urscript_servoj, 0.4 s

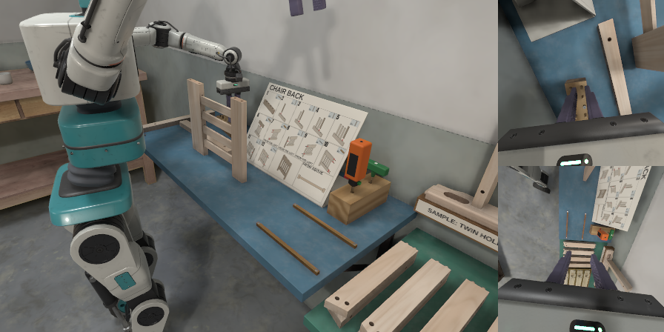R joints 152 41 -118 73 -64 113 -78, 447 -350 540, 18 -14 -97, 96 23 14, 48. L joints 88 46 -102 82 -89 77 -49, 526 292 83, 0 0 -100, -100 -8 0, 20. Torso joints 399. Base. Camera 97 -910 563, 34 81 -49, 92 -38 1
servoj([2.6611, 0.7148, -2.0584, 1.2715, -1.1196, 1.9805, -1.3658]) # right
rq_move(160) # right
servoj([1.5332, 0.7981, -1.7739, 1.4302, -1.5596, 1.3397, -0.8541]) # left
rq_move(216) # left
set_torso([0.399])
set_base([0.000, 0.000, 0.0000])

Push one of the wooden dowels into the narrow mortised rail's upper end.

servoj([1.4914, 0.7871, -1.7835, 1.4203, -1.5812, 1.2971, -0.8471]) # left
set_base([0.000, 0.000, 0.0003])
